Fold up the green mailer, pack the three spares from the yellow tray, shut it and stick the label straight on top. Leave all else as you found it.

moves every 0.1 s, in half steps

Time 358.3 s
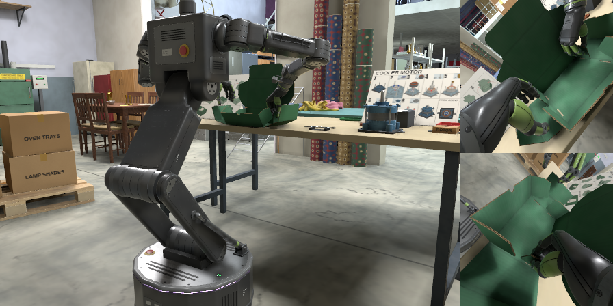C510 R555534688514599496428513569000t516539624i522551624m503551623r488551620l476548608e586467605 L496516715516598512412520456055t515493625i521425625m505422625r487424621l472426610e393483717

L512500531498552502500t500489500i500505500m499511500r500505500l500504500
L512502531498552504500t500489500i500504500m499505500r500505500
L513502533498552504500t500489500m500503500
L513500533498552504500t500496499i500504499m500502499
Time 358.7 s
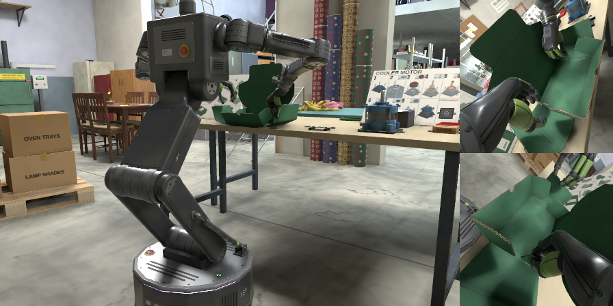C510 R555534688514599496428513569000t516539624i522551624m503550623r488551620l476548608e586467605 L498516721516599505402516493034t515479625i521431625m504430625r487430621l472428610e390475719

L513500533498550504500t501484496i499510497m500506498
L514502531498550504500t500495500i500502500m500501500
L514502529500552504500t501487497i500504499m500502499
L514500529500552506500t499505502i500494502m500497501
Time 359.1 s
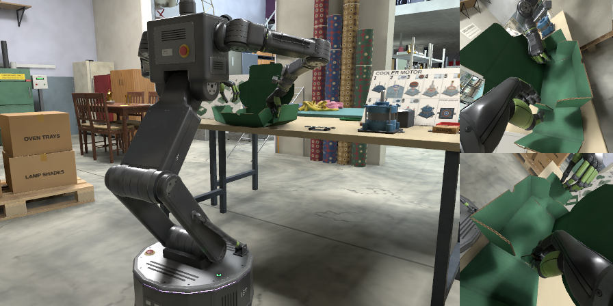C510 R555534688514599496428513569000t516539624i522551624m503550623r488551620l476548608e586467605 L500516727513599498406513530018t516468622i521436624m504433624r487430621l472428610e397473722

L514500529500552506500i500495501m500498501
L514504529500550504500
L510520521500540504500
L507536515500526502500
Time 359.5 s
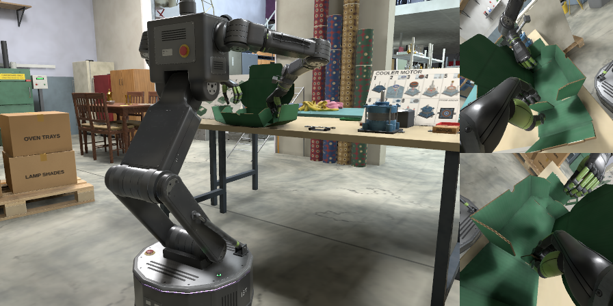C510 R555534688514599496428513569000t516539624i522551624m503550623r488551620l476548608e586467605 L502519732509599494420511559030t515476625i521431625m504431625r487430621l472428610e411474724

L505556510500512502500
L504566504500504502500e513522493
L508558495e508518493
L513540491
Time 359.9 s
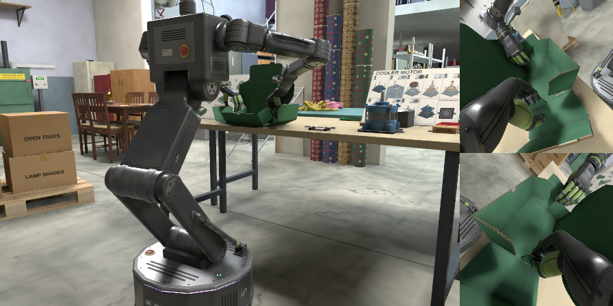C510 R555535688514599496428513569000t516539624i522551624m503551623r488551620l477548608e586467605 L503530732509599493423511562028t515476625i521431625m504434624r487430621l472428610e415479723

L519528483
L524526478m500494502
L524518478m499491503r500497501
L517506487m499494503r501496501
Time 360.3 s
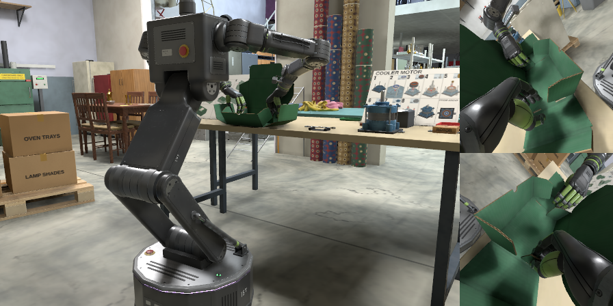C510 R555535688514599496428513569000t516539624i522551624m503550623r488551620l477548608e586467605 L507532728509599493422511562030t515476625i521431625m504429625r487431621l472428610e417481722

L506472500m500499501
L493442509m500502500
L481424517m500502499
L477420520r499501500e479458512
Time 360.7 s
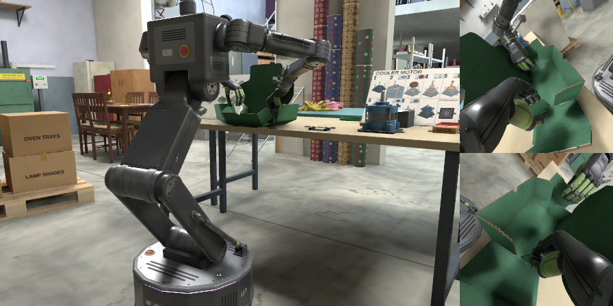C510 R555535688514599496428513569000t516540623i523552624m503550623r488551620l477548608e586467605 L504519731508599494422511562030t515476625i521431625m504430626r488429622l472428610e416476724

L485448513
hold
hold
hold
L472496522496482506500t500511500i500488500m500489500r500488500l500489500
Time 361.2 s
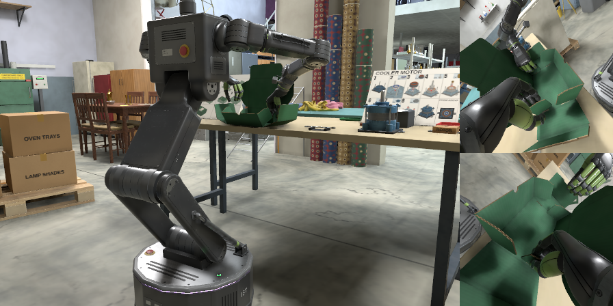C510 R555535688514599496428513569000t516539623i523552624m503550623r488551620l477548608e586467605 L503515732508599494422510562030t515476625i521431625m504430625r487430622l472428610e414472725

L439494547491464513500t500523500i500476500m500481501r501481501l500481499
L424492556489456515500t501533499i500468499m500472501r500469500l499476495
L426494554489456517500t501526498i500476499m500474500r500479500l501483494
L428492554489458517500r500487499l500488494
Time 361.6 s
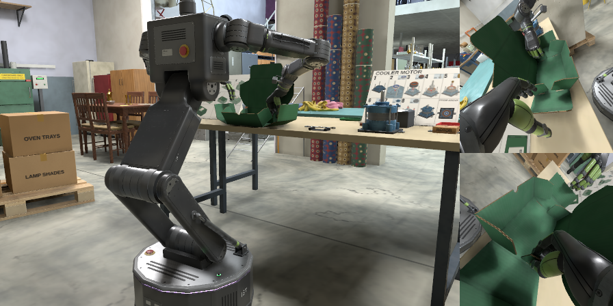C510 R555535688514599496428513569000t516539623i523552624m503550623r488551620l477548608e586467605 L490514741501599489408506539086t515504625i521401626m504405627r487403623l472405607e401470724

L430494552489458515500t500504499i500497499r500493499l500494497e451478494
L439500541489456513500m500498499
L454508528487456509500
L472520506486454503500l500499499
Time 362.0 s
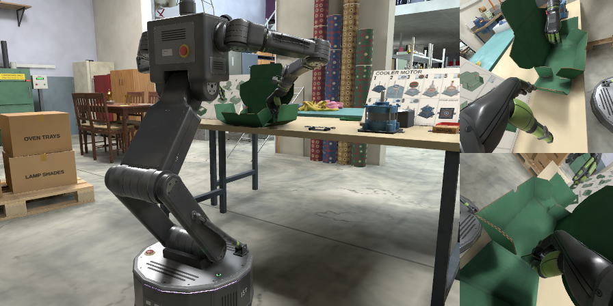C510 R555535688514599496428513569000t516539623i523552624m503550623r488551620l477548608e586467605 L474514751497597478400497503096t515512623i521397625m504394625r487394622l472397603e391467722

L489528489486452499500
L496534478486450497500l500499500
L498536474486450495500
L502538470487452493500
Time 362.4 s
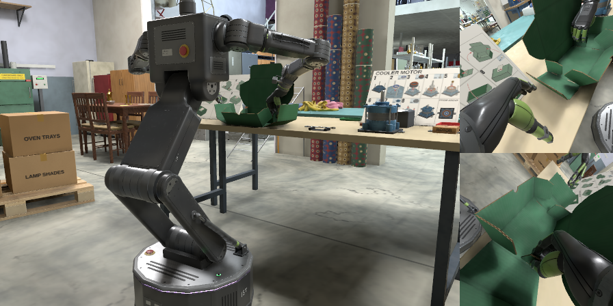C510 R555535688514599496428513569000t516539623i523552624m503550623r488551620l477548608e586467605 L472521747509595469406498466096t515512623i521397625m504394625r487393622l472395602e381468717

L506540467489454491500
L511540461493458488500
L517536457499464488500
L524518452503472488500
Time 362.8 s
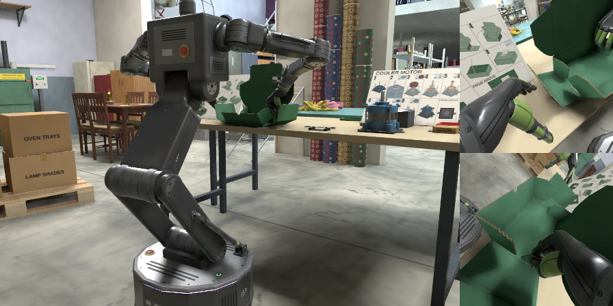C510 R555535688514599496428513569000t516539623i523552624m503550623r488551620l477548608e586467605 L474529739526592470421503439096t515512623i521397625m504394625r487393622l472396602e373470712

L532498451505482490500
L535482457506490496500
L537472461504494500500e511504507
L535470461502496502500i500496499e517504511
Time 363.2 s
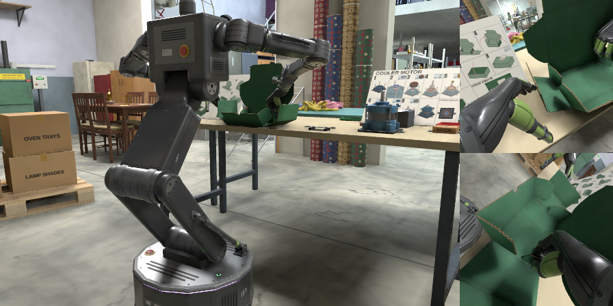C510 R555535688514599496428513569000t516539623i523552624m503550623r488551620l477548608e586467605 L481526729533591477428509431096t515512623i521397625m504394625r487393622l472396602e373471712

L535470461502496502500e521510510
L535474461504496502500i500497499e525512512
L537478461506496502500i501498499
L539486457508496503500
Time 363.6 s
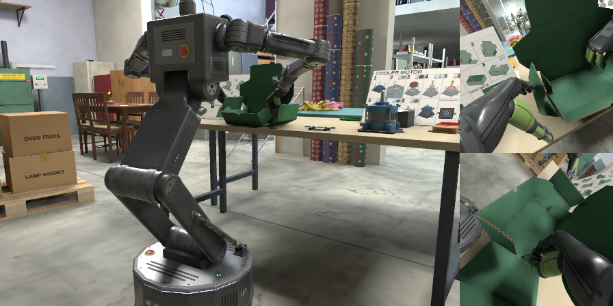C510 R555535688514599496428513569000t516539623i523552624m503550623r488551620l477548608e586467605 L488520721533592481430511429096t515512623i521393624m504394625r487393622l472396602e379474714

L543494455510496505500
L543498455512496505500
L541500457513496507500i501497499
L531506463517492509500
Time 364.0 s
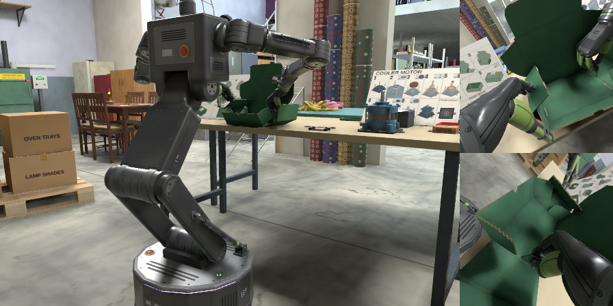C510 R555535688514599496428513569000t516539623i523552624m503550623r488551620l477548608e586467605 L497519712530595490432514428096t515512623i521395625m504394625r487393622l472396602e391481717

L524512472521488510500
L515516483523486512500i501498499
L507520491523486514500
L498522502521486516500e546516498
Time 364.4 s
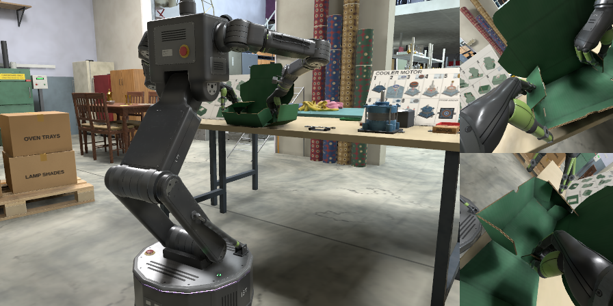C510 R555535688514599496428513569000t516539623i523552624m503550623r488551620l477548608e586467605 L500522708523597509439522424096t515512623i521394624m504394625r487393622l472396602e404488718

L493522509519488515500e534508499
L494516506513494509500i500499500
hold
L500508504498500504500
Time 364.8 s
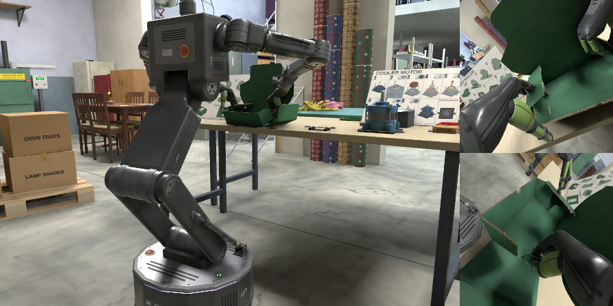C510 R555535688514599496428513569000t516539623i523552624m503550623r488551620l477548608e586467605 L499524709516597520442526423096t515512623i522392623m504394625r487393622l472396602e409489717

L500506504i500502501
hold
L500506502500500502500i500503501
L500508502506500498500i500503501
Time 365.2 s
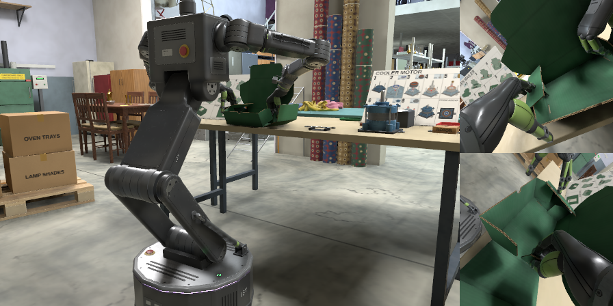C510 R555535688514599496428513569000t516539623i523552624m503550623r488551620l477548608e586467605 L498524709516597520442526423096t515512623i521392623m504393625r487393622l472396602e409490717

L500510502510502493500i500503501
L500510502508502495500
hold
hold
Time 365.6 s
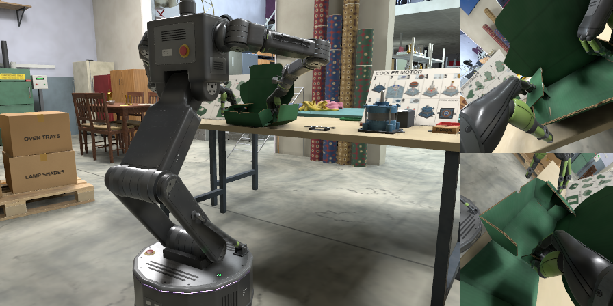C510 R555535688514599496428513569000t516539623i523552624m503550623r488551620l477548608e586467605 L499525709520594527443534425096t515512623i521394624m504394625r487393622l472396602e407491716

hold
L502508504t500489501i500513501m500512500r500512500l500508504
L504512506496500502500
L505512508496500504500t500486501i500513501m500512500r500511500
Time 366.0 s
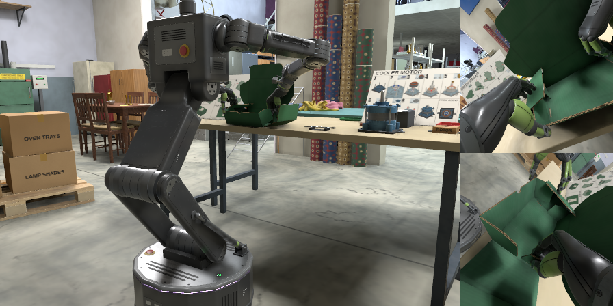C510 R556535688514599496428513569000t516539623i523552624m503550623r488551620l477548608e586467605 L500525710521594527444534425088t515503624i521399624m504401625r487404622l472403606e408491716

L502514506494500506500t500498500i500505501m500501500r500504500l500504502
L502516506t500491502i500508503m500503501
L503516510t500483502i500512503m500505501
L505516512494502506500t501478501i500515502m500506501
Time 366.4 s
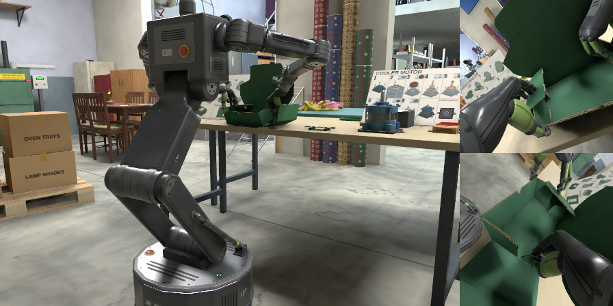C510 R556535688514599496428513569000t516540623i523552624m503551623r488551620l477549608e585467606 L500525710521594526443533425086t514502625i521400625m504402625r487407622l472406607e408491716

L505518514492500507500
L505516510492500507500t501485499i499512501m500506500r500503500l500502501
L505512510t500488498i500512500m501509500r500507500l500506502
L505510510t500492498i500511499m501510500r500510500l500510502
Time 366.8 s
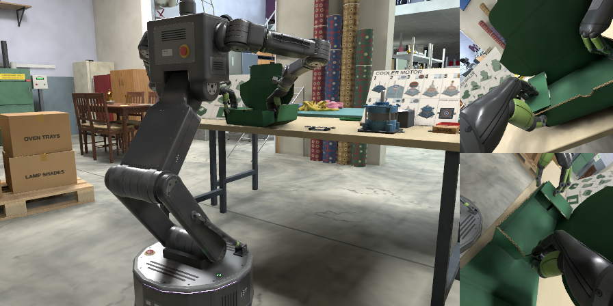C510 R556535688514599496428513569000t516539623i523552624m503551623r488551620l477548608e586467605 L501526712518595524443530424051t516479625i521417626m503409625r487412622l472410609e409491717

L505510508496500504500t500497499m501510501r500510500l500510501
L505512508494500504500i500505499m501510500r500510500l500509500
L505514508t499499500
L505518508494502504500t499500500i500501500r500507500l500503500
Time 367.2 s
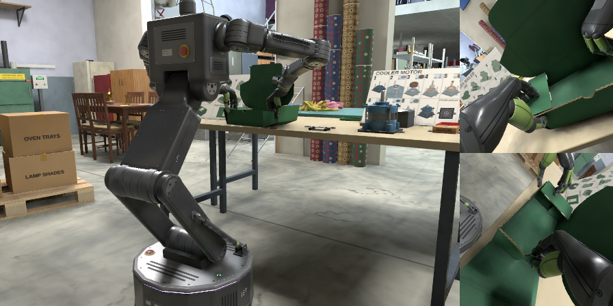C510 R556535688514599496428513569000t516539623i523552624m503551623r488551620l477548608e585467606 L502526713518595524443530424049t516483625i521423625m504415624r487420622l472421610e409490717

L504522506492502507500i500499500
L502526506t500499500i500498500m500504501
L502528504t500499499
L500532504490500505500
